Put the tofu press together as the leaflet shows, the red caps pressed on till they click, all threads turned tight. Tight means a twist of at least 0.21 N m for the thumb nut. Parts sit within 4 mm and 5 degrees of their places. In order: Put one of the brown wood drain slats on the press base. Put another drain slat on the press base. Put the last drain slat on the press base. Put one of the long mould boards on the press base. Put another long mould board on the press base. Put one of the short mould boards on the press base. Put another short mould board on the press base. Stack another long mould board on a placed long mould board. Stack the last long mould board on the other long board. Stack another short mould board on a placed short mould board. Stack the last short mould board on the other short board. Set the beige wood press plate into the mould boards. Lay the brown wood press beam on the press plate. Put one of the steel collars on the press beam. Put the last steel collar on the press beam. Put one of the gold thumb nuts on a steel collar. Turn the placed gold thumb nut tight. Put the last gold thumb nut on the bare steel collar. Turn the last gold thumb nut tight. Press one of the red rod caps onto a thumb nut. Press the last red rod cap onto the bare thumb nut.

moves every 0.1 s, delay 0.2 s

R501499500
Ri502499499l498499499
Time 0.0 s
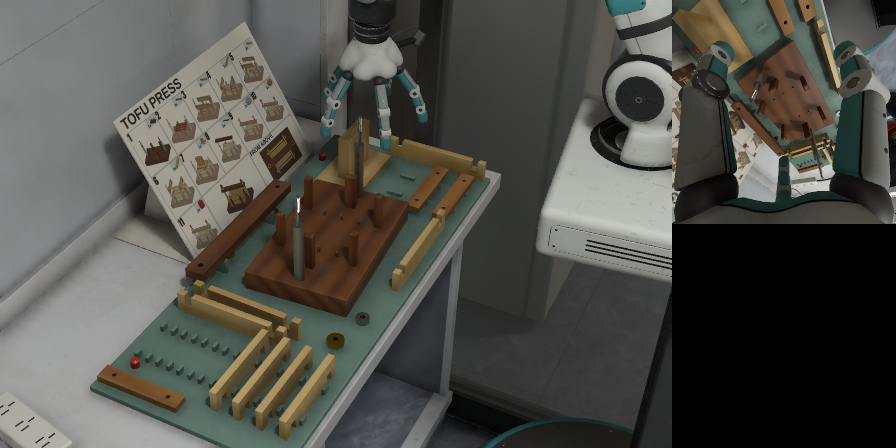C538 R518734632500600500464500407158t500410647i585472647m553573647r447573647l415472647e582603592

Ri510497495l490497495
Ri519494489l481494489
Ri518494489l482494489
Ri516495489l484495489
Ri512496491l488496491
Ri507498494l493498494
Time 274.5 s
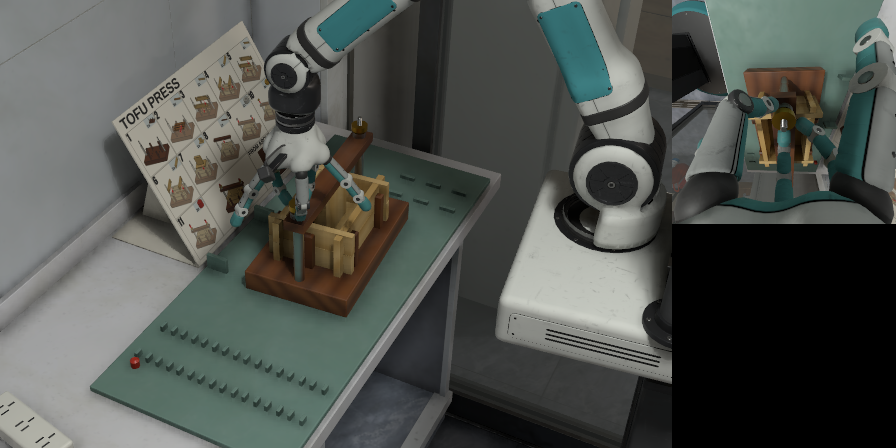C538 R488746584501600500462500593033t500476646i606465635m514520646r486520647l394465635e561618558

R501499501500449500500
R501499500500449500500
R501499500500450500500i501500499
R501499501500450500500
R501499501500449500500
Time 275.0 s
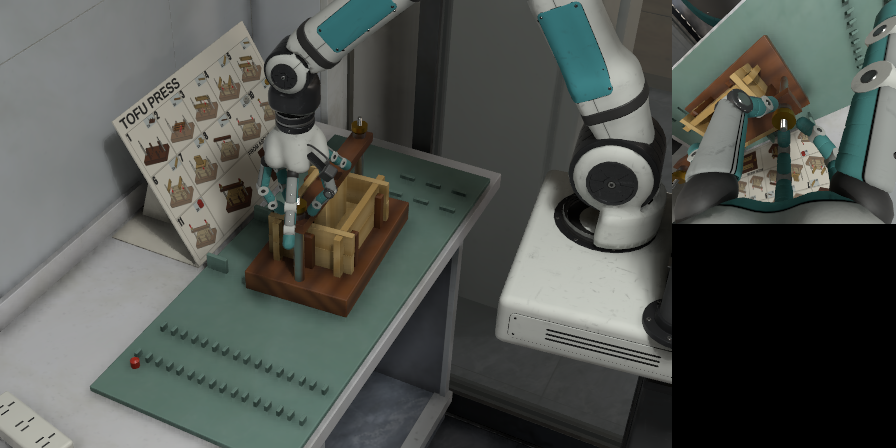C538 R488746584500600500402500521034t500475646i613463630m514520647r485521647l388463630e562618557

R501499500500449500500
R502499500500449500500i502499498
R502499500500449500500
R501499501500449500500
R501499501500450500500i501500499
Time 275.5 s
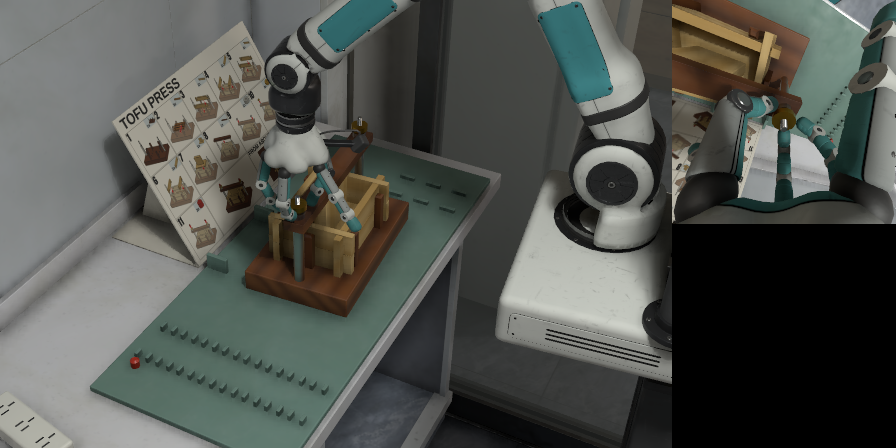C538 R488746584500600500428500431034t500475646i612464630m514520647r485521647l388463630e562618557

R501499500500450500500
R501499500500449500500
R501499500500449500500
R502500501500449500500
R502500501500449500500i502499498
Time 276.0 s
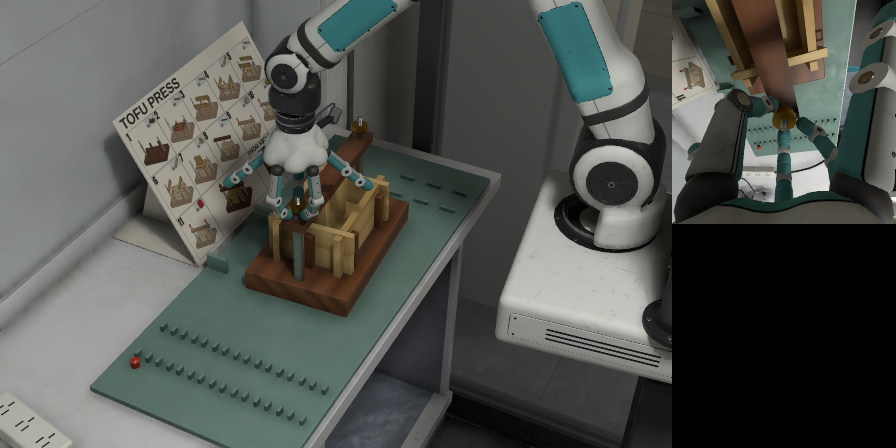C538 R488746584500600500516500401034t500475646i611464631m514520647r485521647l388463630e562618557

R501499500500450500500
R501499500500456500500
R501499501500475500500i500500499
hold
hold
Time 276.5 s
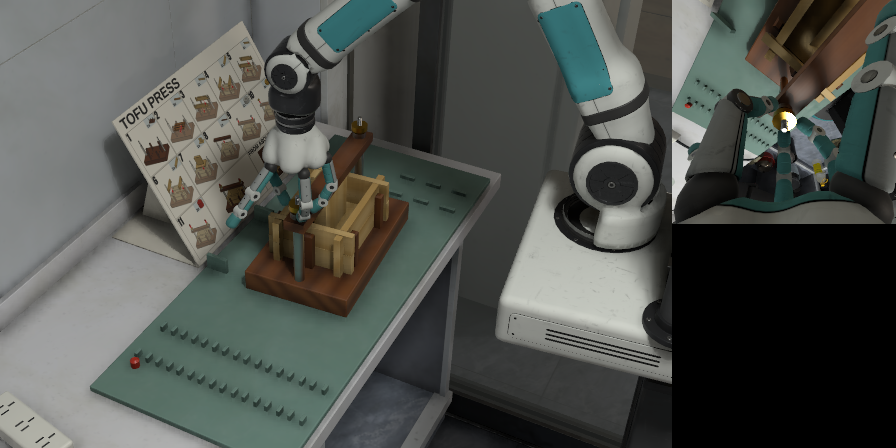C538 R488746584500600500582500443034t500475646i613463629m514520647r485521647l388463630e562618557

R502499500m500499500r500499500
R502499500500501501500t500504500m498497500r502497500
Rt500505500m497496500r503496500
R501499501500502500500m497496500r503496500l500500499
R501499501500505500500t500505500m497496500r503496500
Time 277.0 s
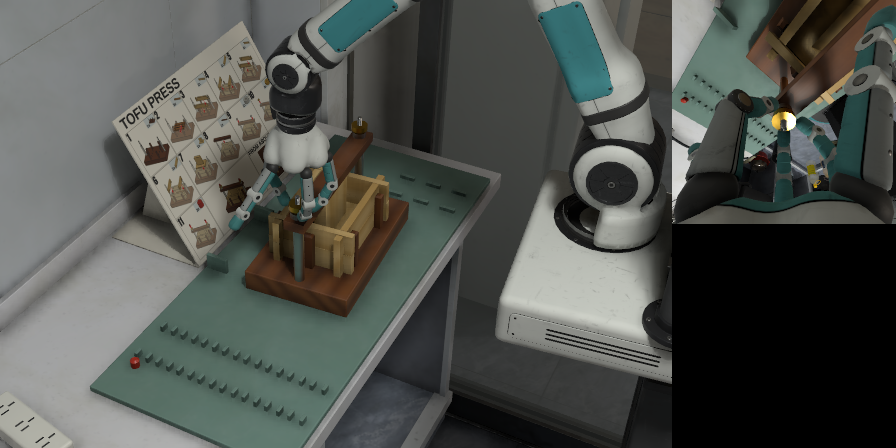C538 R488746584500600500582501443029t500478647i608465633m513518647r486519647l388463630e562618557

R501499500500510500500t500501499m499499499r501499499
R501500500500525500500t500505497i503499497m497496497r503496497l499500499
R501500500500542500500t500509495i500500499m494493495r504493495l501500501
R501499501500549500500t500511494i497501503m493492495r505491495l504501503
R501499501500550501500i495502504l505502504
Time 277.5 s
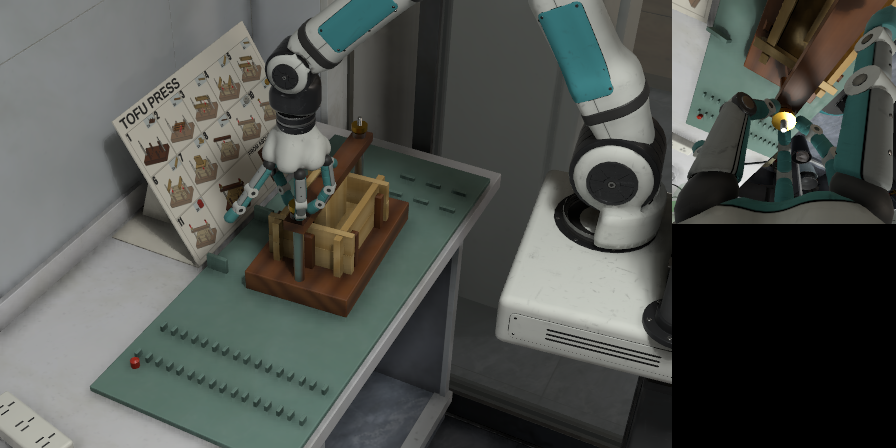C538 R488746584500600501554500416025t500479646i608465634m513516646r488517646l392465633e562618557

R501499500500550501500t500510495i496501503l506502504
R501499500500550500500i496501503l506502504
R501499501499551500500i495501503l506502504
R501499501500551500500l506502504
R501499501500550500500i498501501r504492496l507502504
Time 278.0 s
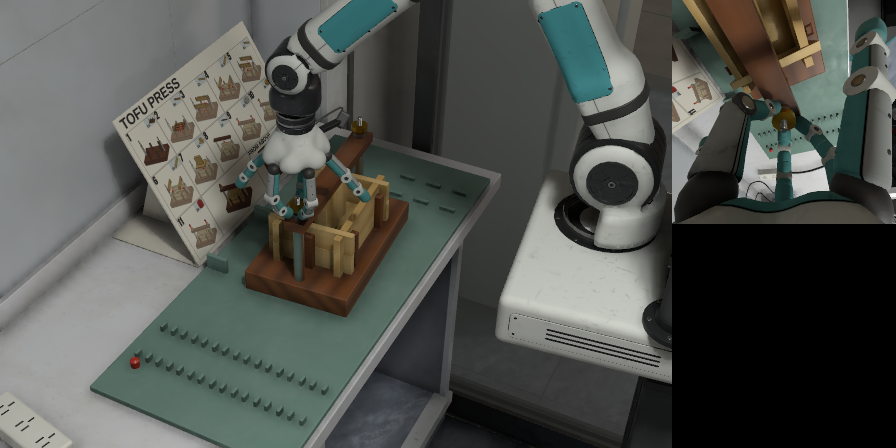C538 R488746584500600500462500408024t500480646i601467639m512516646r488517646l400467639e562618557

R501499500500550500500i497502502
R501499501500550500500i495502503l505502503
R501499501500550500500l504502502
R501499501500551501500
R501499501500552501500
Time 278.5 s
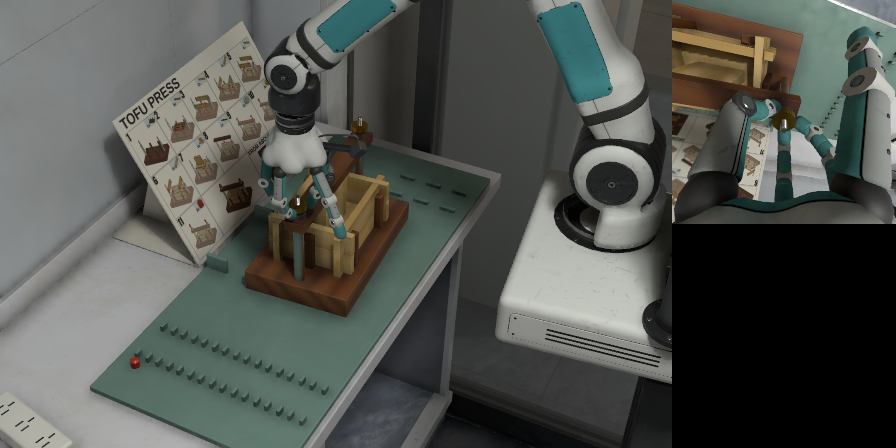C538 R488746584501600500402501478024t500480646i595469643m512516646r488517646l408470644e561619558

R501499501500553500500i498501501l502500501
R501499501500553500500
R501499501500553500500
R501499501500553500500
R501499501500553501500i498500501
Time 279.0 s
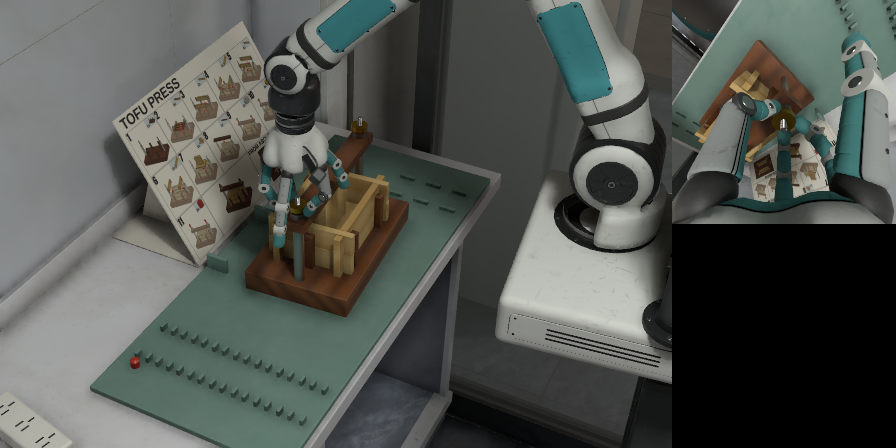C538 R488746584501600500429500571024t500480646i592470644m512516646r488517646l411471645e561619558

R502499500500553501500
R502499500500552500500
R501499501500551500500
R501499500500551500500
R502499500500551500500
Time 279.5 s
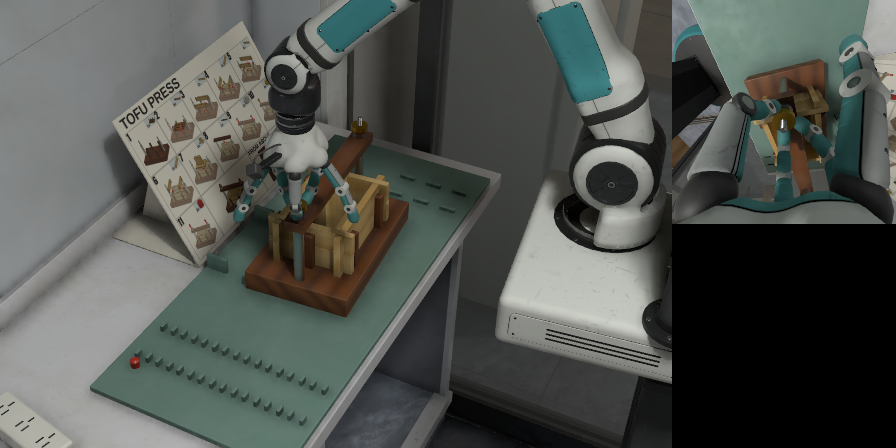C538 R488746584500600500521500598024t500480646i591470645m512516646r488517646l411471645e561619558

R502499500500550501500
R501499500500550501500
R501499500500550500500
R501499500500550500500
R501499500500547500500
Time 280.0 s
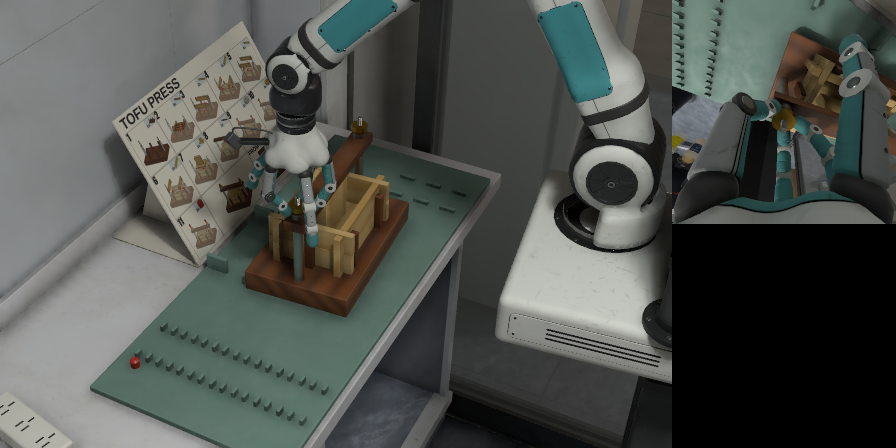C538 R488746584500600500592500538024t500480646i591470645m512516646r488517646l411471645e561618558

R501499500500529500500
R501499500500510500500
hold
hold
R501499500500499500500t500507496m496494496r503494497
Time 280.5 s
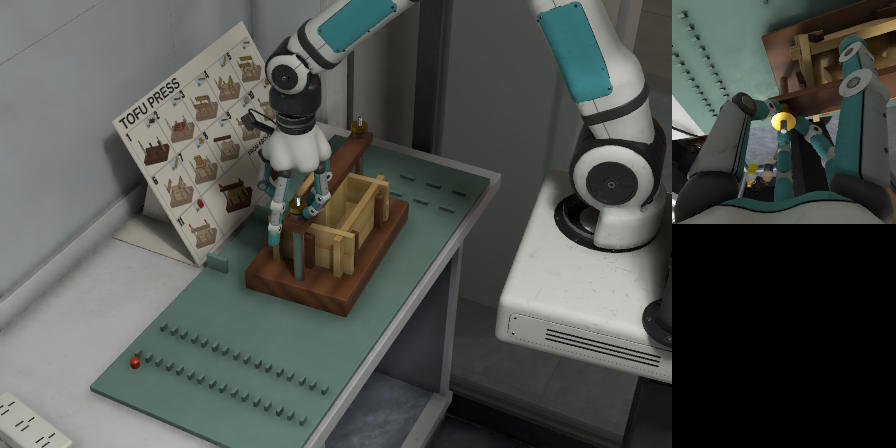C538 R488746584500600500600500494024t500480646i591470645m512516646r488517646l411471645e561619558

R501499500500494500500t500503499m498498499r501498499
R501499500500477500500t500499500m500501500r500501500
R501499500500459500500r500501500
R501499500500451500500t500499500m501500500r500501500
R501499501499450500500t500499500m501500500
R501500501499449500500t500498500m502501500r499502500
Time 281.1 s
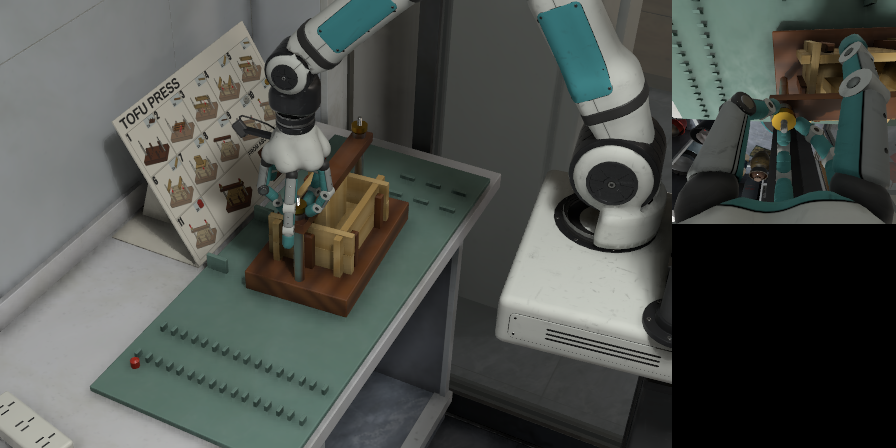C538 R488746584500600500593500537028t500478646i591470645m512519647r487518646l411471645e561619557

R501500501500449501500m502501499
R502500500500449501500
R502499500500450500500i504499498m501501500l496499498
R501499501500450500500t500499500i512496492l487496492
R501499501500449500500i516495489l485495491
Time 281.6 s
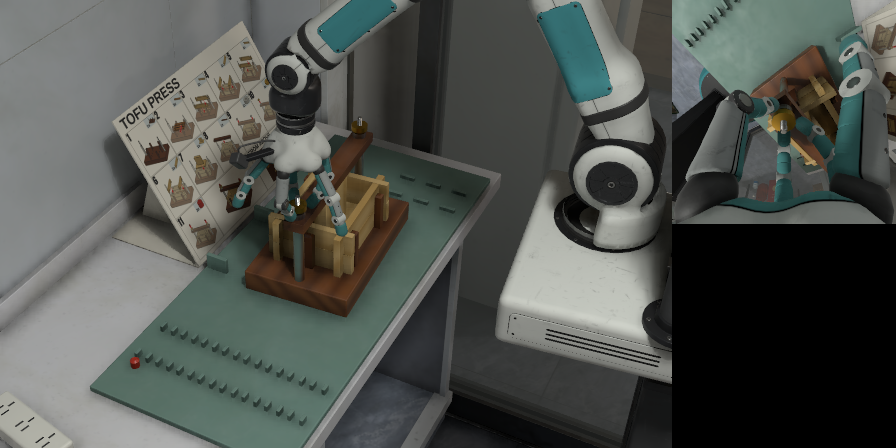C538 R488747584500600500522500598032t500476646i591470645m514519646r486520646l411471645e561619558

R501499501500449500500t500499500i516495489l485495490
R501499500500450500500i511497492l487496491
R501500500500450500500i507498494l491497493
R501500500500450500500i503499497
R501499501500450500500i503499497
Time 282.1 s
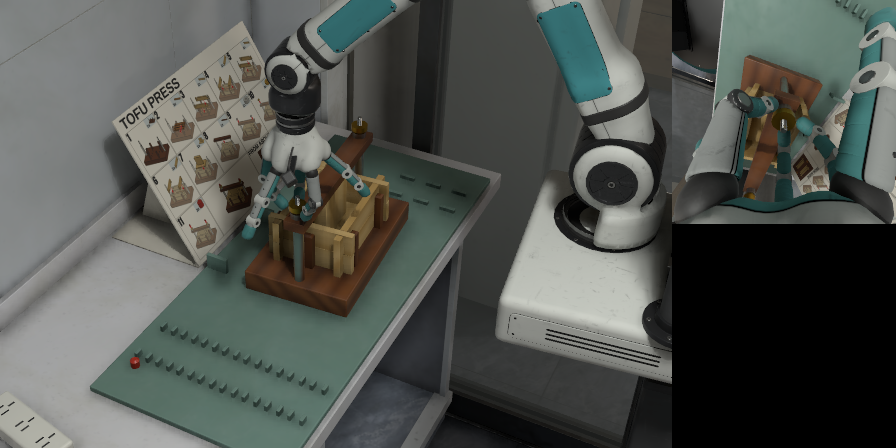C538 R488747584500600500432500574033t500475646i610464632m514520647r486520647l391464633e561619558

R502499501500449500500i502499498l499500498
R502499500500449500500i504499496l499500499
R501499500500450500500
R501499500500450500500
R501499501500449500500
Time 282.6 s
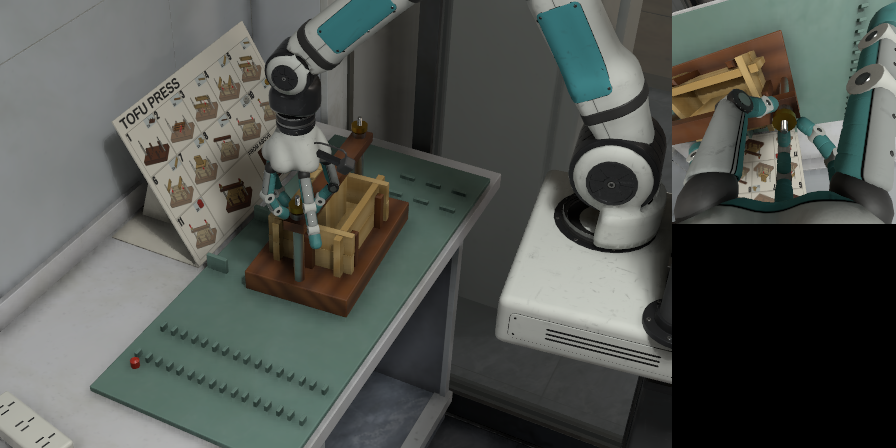C538 R488747584500600500401500486033t500475646i610464632m514520647r486520647l388463629e561619558

R501499501500449500500
R501499500500450500500
R502499500500450500500
R502499500500450500500
R501499501500449501500
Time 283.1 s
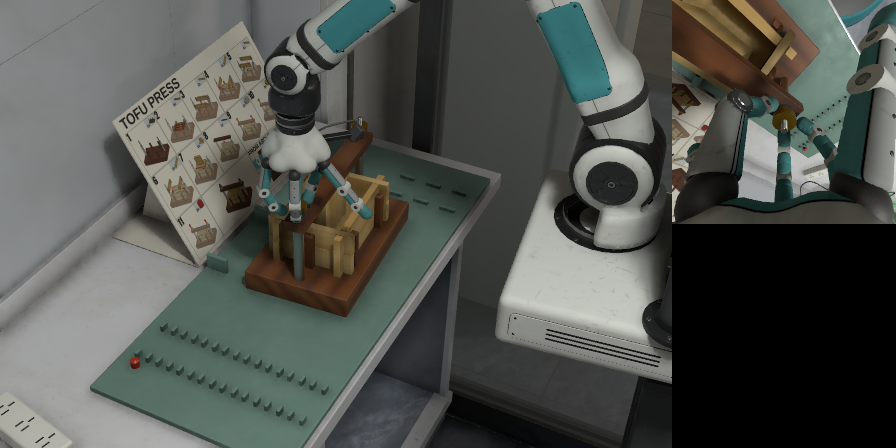C538 R488747584500600500455500411033t500475646i610465632m514520647r486520647l387463629e561619558

R501499501500449501500
R501499501500450500500
R501499500500450500500
R501500500500450500500
R502499500500463500500
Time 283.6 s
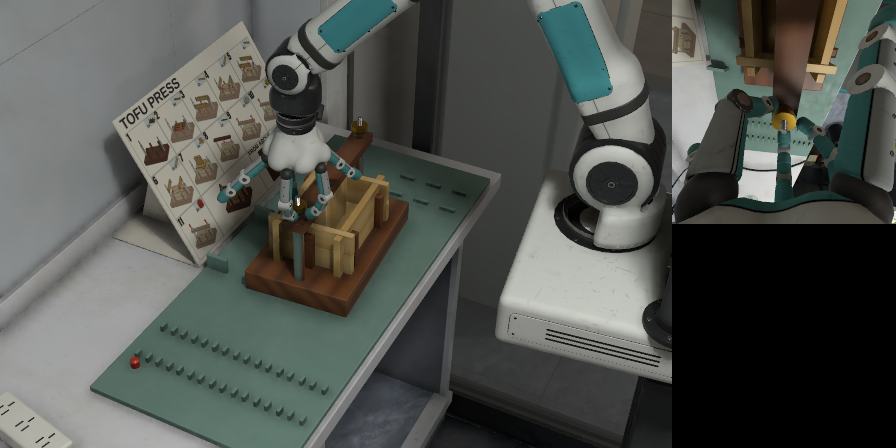C538 R488747584500600500548500412033t500475646i610465632m514520647r486520647l387463629e561619558

R502499501500483500500
hold
hold
R501499500i503499497
R501499500500501501500t500504500m498497500r502497500
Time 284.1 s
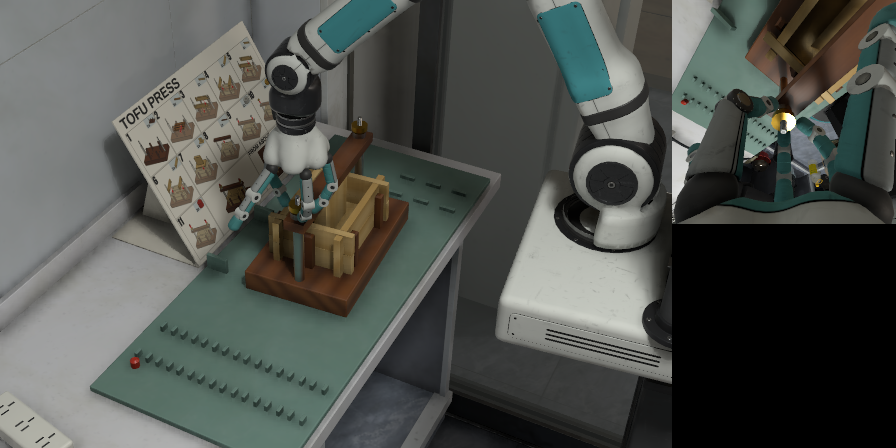C538 R488747584500600500581500441033t500475646i610465632m514520647r486520647l387463629e561619558

R501499500500502501500t500505500m497496500r503496500
Rm497496500
R501499501500502500500t500499500m497495500r503496500
R501499501500504500500t500507497i502499498m496495497r503495497l501500501
R501500501500509500500t500519489i499500500m490486490r510486490l505502504
R501500501500526500500t500530480i496501503m484479482r516478482l506502505
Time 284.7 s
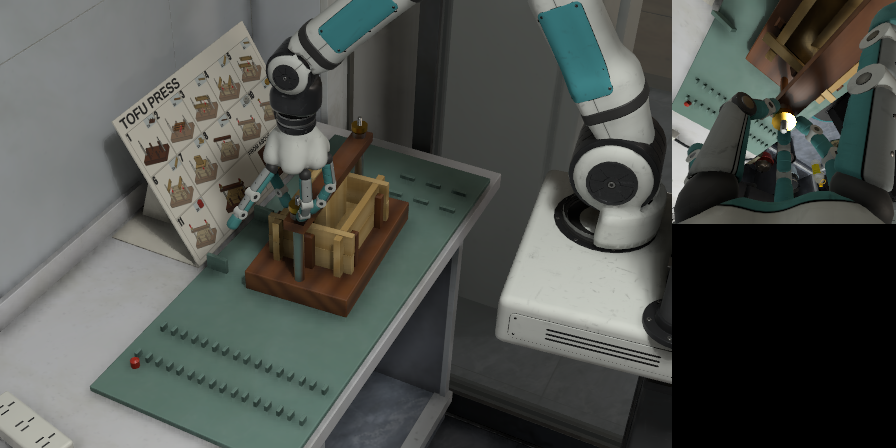C538 R488746584500600500579500438027t500478647i611464631m512517648r488517648l387463629e562618558

R501499500500544500500t500531478i494502505m482477481r517476481l506502505
R501499500500551500500t500529479i495502504m482478481l506502505
R501499500500552500500i497501502l506502505
R501498500500553500500i498500501m481479482l506502504
R501498500500553500500m481480482l506502504
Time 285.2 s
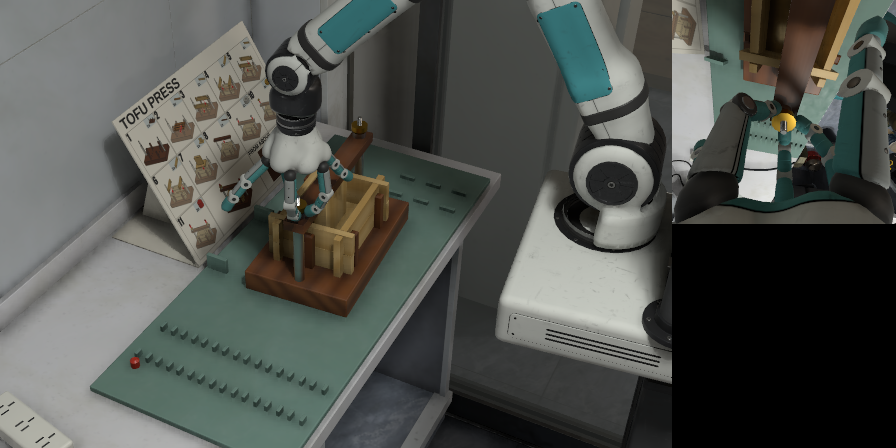C538 R488747584500600500523500403023t500481645i601467639m513515646r489517646l395466636e561619558

R501499500500552500500l506502504
R501498500500552500500i503499498l507502504
R501498501500552500500m480480482r515476481l507502504
R501499501500552500500
R501498501500553500500t500528480l505502502
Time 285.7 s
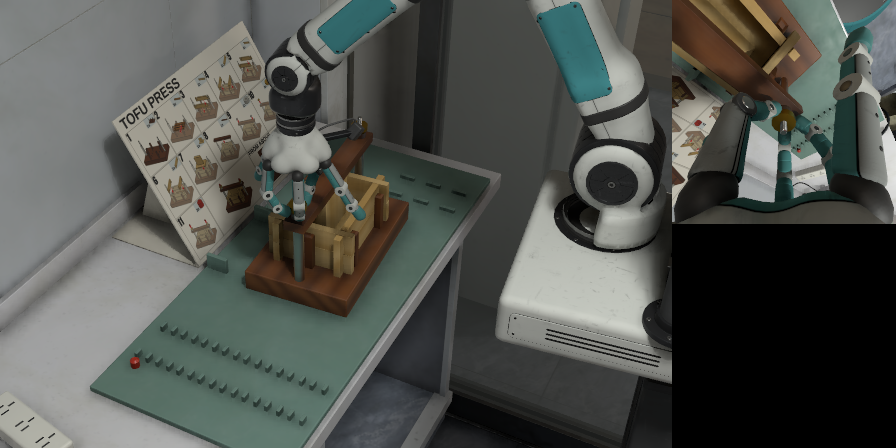C538 R488747584500600500430500429023t500481645i596468642m513515646r489517646l404469642e561619558

R501498501500553500500
R501499501500552500500
R501499501500552500500
R501498501500552500500
R501498501500550500500
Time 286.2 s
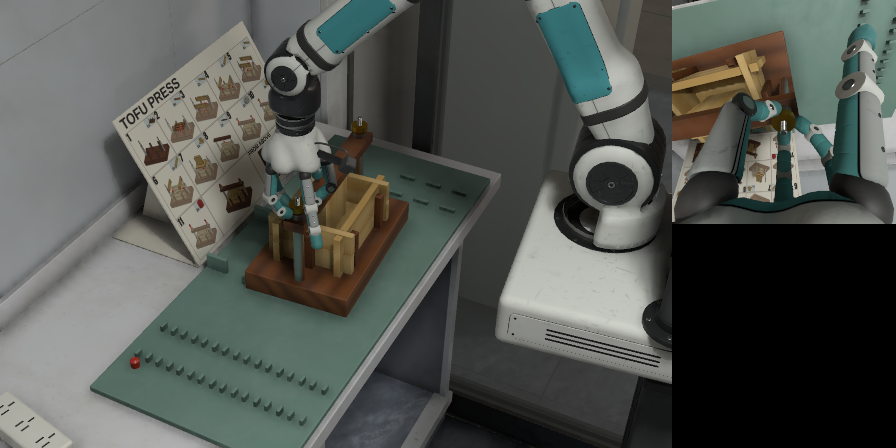C538 R488747584501600500402501520023t500481645i598468641m512515646r488516646l411471645e561619558

R501499501500540500500
R502498501500528500500
R502498501500523500500
R502499501500522500500
R502498501500522500500m479480481r516476481l500500501
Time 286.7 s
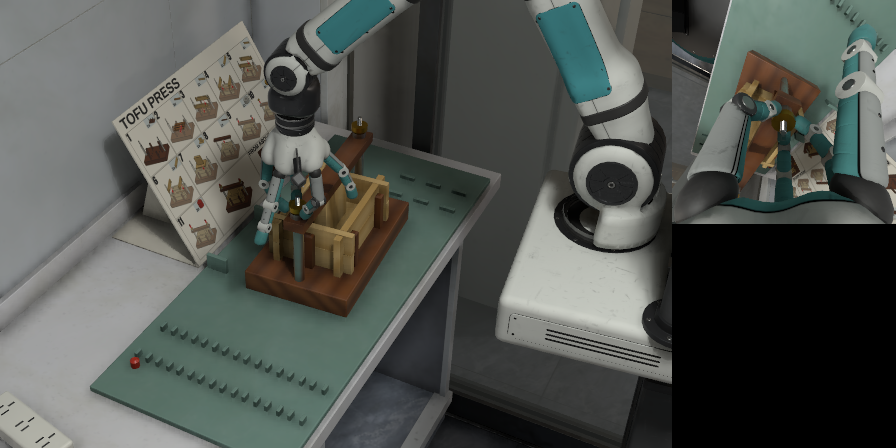C538 R488747584501600500442501582023t500481645i598468641m512515646r489516646l411471645e561619558

R502498501500522500500
R502498501500522500500
R502498501500522500500
R502498501500522500500
R502498501500522500500
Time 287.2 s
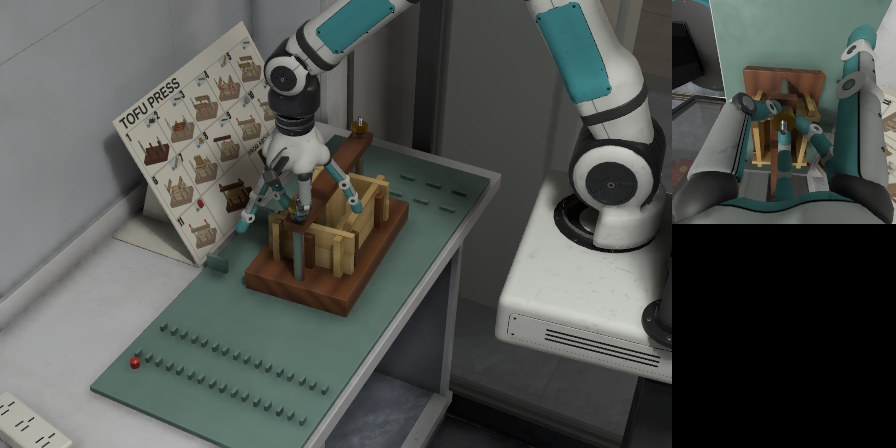C538 R488747584501600500481500598023t500481645i598468641m512515646r489517646l410471645e561619558

R501498501500522501500
R501498500500522501500m479480481r512475482l500500499
R501498501500522500500
R501498501500522500500
R501498501500522500500t501528480r510474482
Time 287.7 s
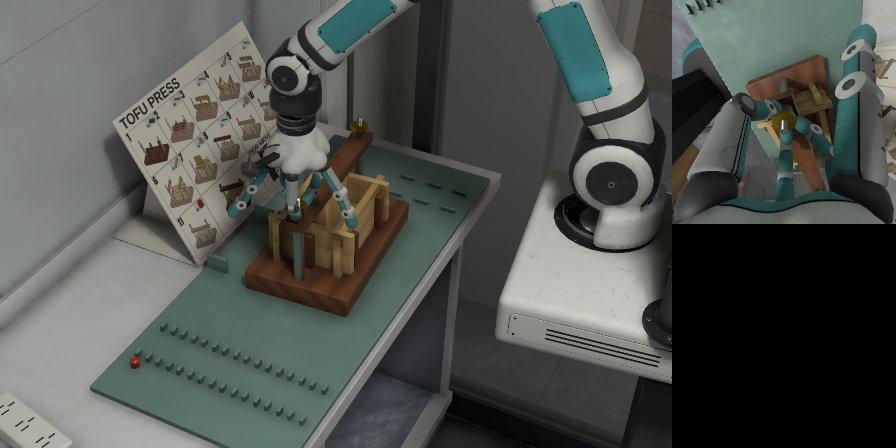C538 R488747584500600500522500597022t500481645i598468641m512515646r492517646l411471645e561619558

R501498501500522500500
R501498501500517500500m478481481r509473482
R501498501500511500500
R501498501500508500500t501528481r508472482l500500501
R501498501500508500500
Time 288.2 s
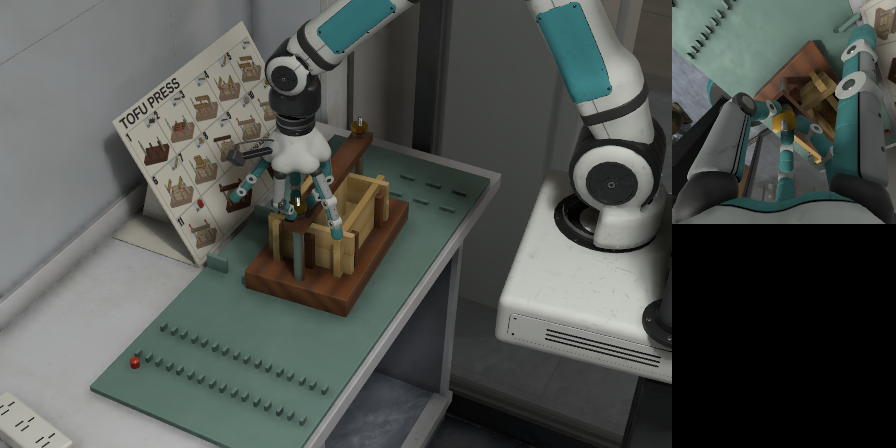C538 R488747584500600500555500584022t500481645i598468641m513515646r493518645l411471645e561619558

R501498501500508500500t501528480r507471481
R501499501500498500500
Rt501528480r506470481
Rt501528480l500500499
Rt501528480
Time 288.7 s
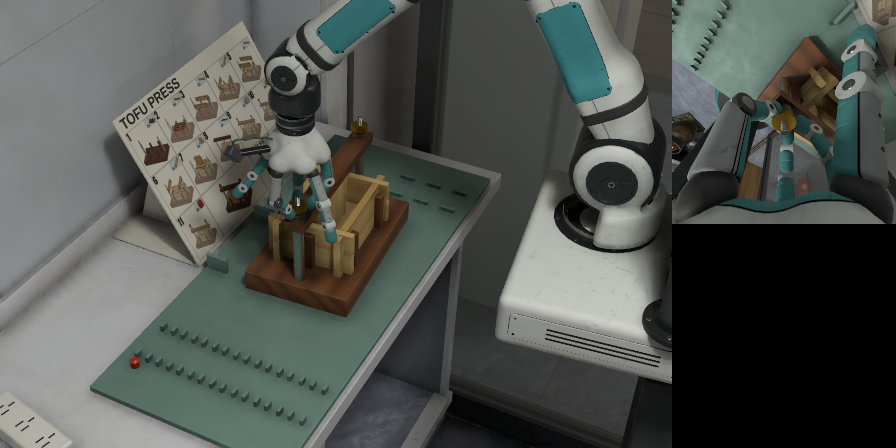C538 R488747584500600500558500582022t500481645i598468641m512515646r492518646l410471645e561619558

Rt501528480
R502499500500504500500t501528480
R502498500500511501500t502528481r506470481
R502498500500514501500t502528481l500500501
R502498500500509500500t502528480
R501498500500504500500t502528480m477482481
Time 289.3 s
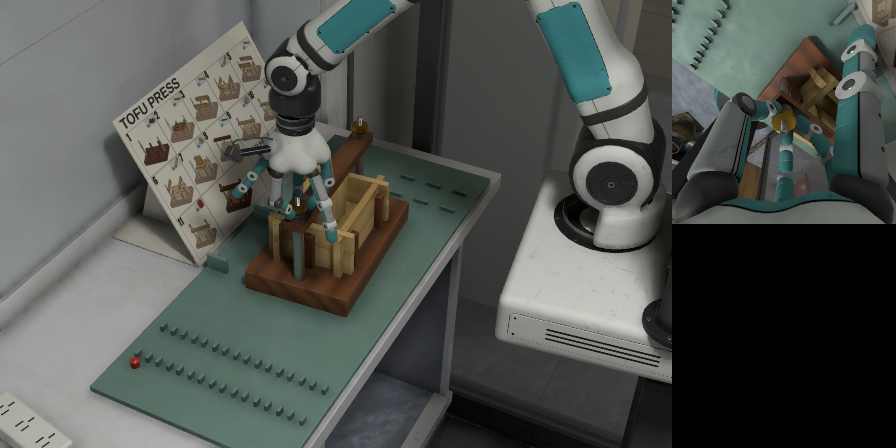C538 R488747584500600500565500576022t500481645i598468641m512515646r492517646l410471644e561619558

Rt502528480l501500500
Rt502528480r505469480
Rt501518489i501500499m487488490r507481489
Rt500503499i501500500m497498499r501496499l499500500
R501498500500502500500t500499500m500501500r499500500
Rr499500500
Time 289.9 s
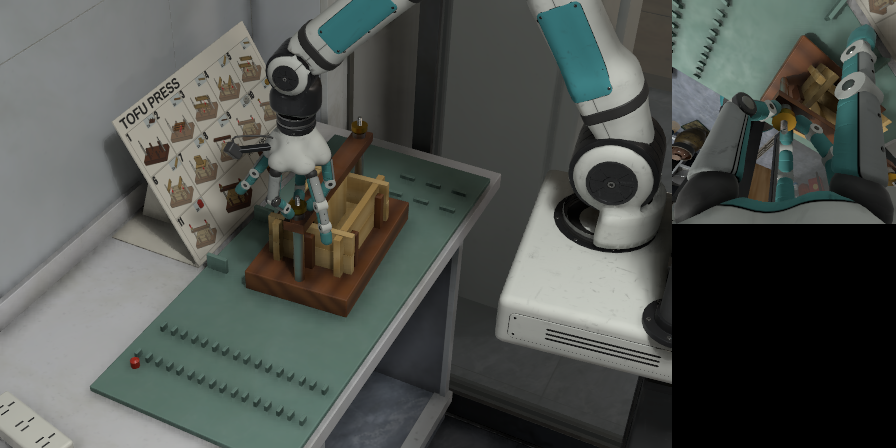C538 R488747584500600500568500573024t500480646i597468642m514515646r493518646l411471645e561619558

Rt500500499m499501499r498500499
Rt500500499i499500501
Rt500497499m501503499r497501499
R502497501t500497500i499500501r497501500
R502495501i501500500r497502500
R501491500i505499497m501502500l494498496
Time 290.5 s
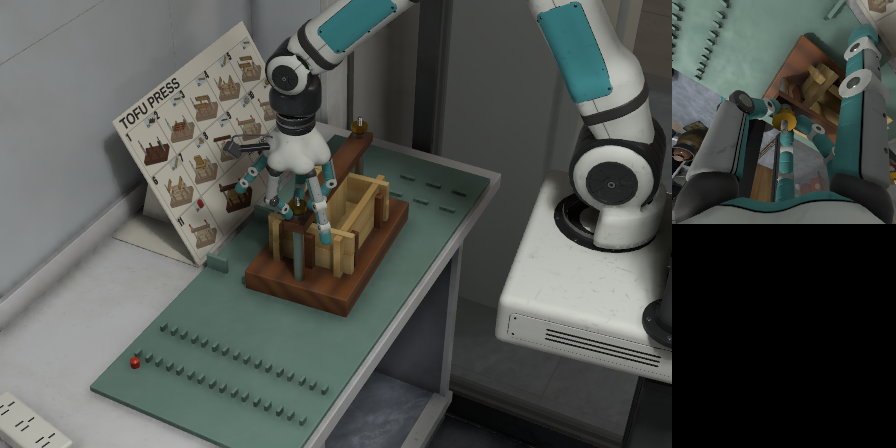C538 R488747584500600500569500572030t500477645i598468642m515517646r490520645l410471645e562618558

R501487500t500499501i507498495m500502501r497501501l487496492
R501484501t500499501i508497494m500502501r497500501l487496492
R501486501t500499501i507498494l487496491
Rt500499500i505498496l489496491
R501497500i504499497m500501500r499500500l491497492
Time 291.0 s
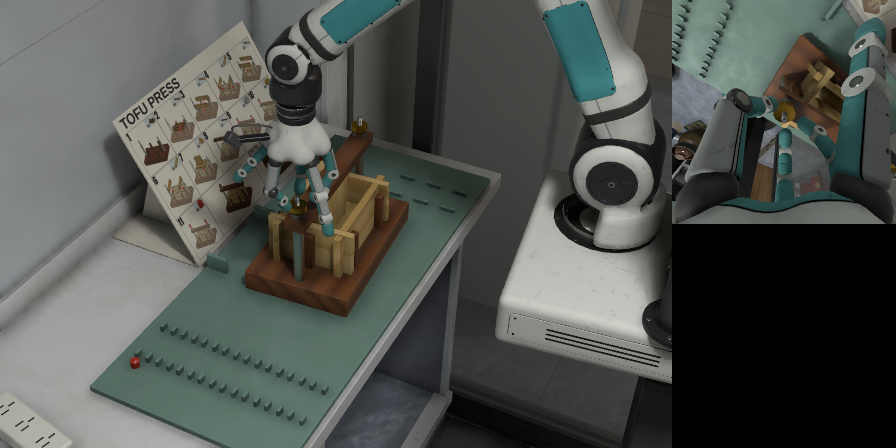C538 R488741584500600500569500572035t500475646i604466637m516521646r486522646l399467638e565617556

Ri505498496l494498495
hold
Ri504499496l498499499
Ri504499496r500499500
R502491504t500504500m498497500r502496500
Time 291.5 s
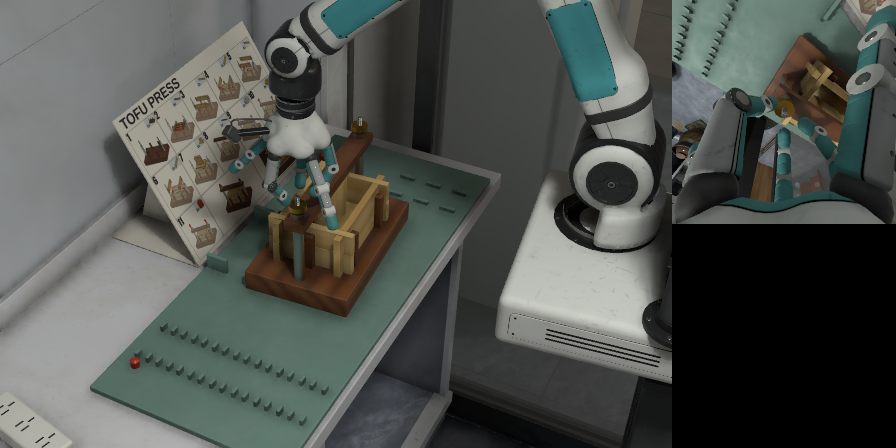C538 R488740584500600500569500572037t500474646i609464632m516521646r485522646l388464630e565617556

R502482509500501500500m497496500
R503484525500505500500t500504500r503496500
R505493543500510500500t500501500m499499500r501499500
R505503555500512500500t500510496i497501503m495493496r506493496l502501502
R506511557500512500500t500502500i500500501m499498500r501499500l500500499
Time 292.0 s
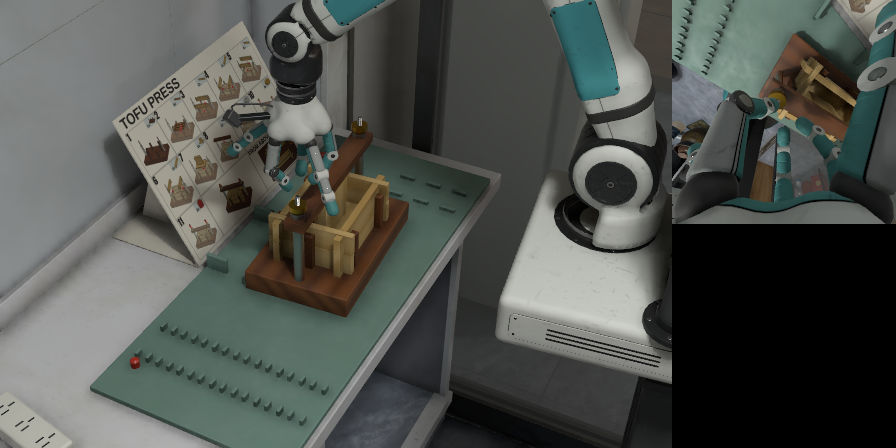C538 R489734592500600500573500568028t500478646i613463629m513518646r487518647l387463629e567616559

R506514556500512500500t500505498i499500501m497496498r503496498l501500501
R506515556501512500500t500496502i501500499m502503502r498503502l499500499
R506515556501512500500m501501501r499502501
R506516556501512500500t500497502i503499497
R506516555501511500500l498499498
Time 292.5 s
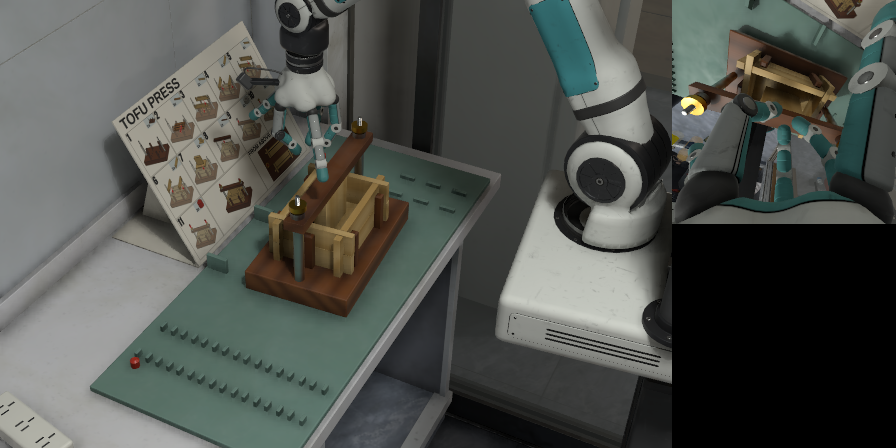C538 R491741623500600499587500549021t500482645i610464631m511515645r489515646l387463629e560624574

R505515555501511501500
R505515555501512501500
R505516555501512500500l499500499
R505517555501512500500
R505518555501512500500
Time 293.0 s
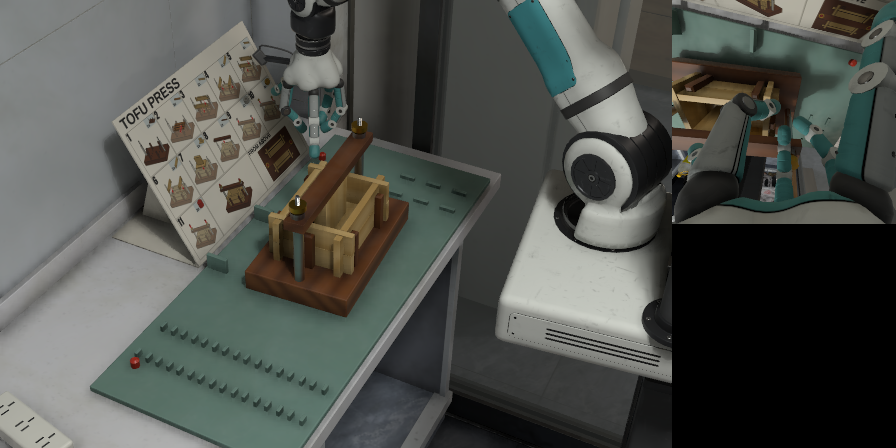C538 R494750654500600499596500529024t500480647i612464630m512516646r488517646l387463629e555638592

R505522552501511500500
R505528547501510501500
R504537539501508501500
R503543530501506500500
R501542517501504500500
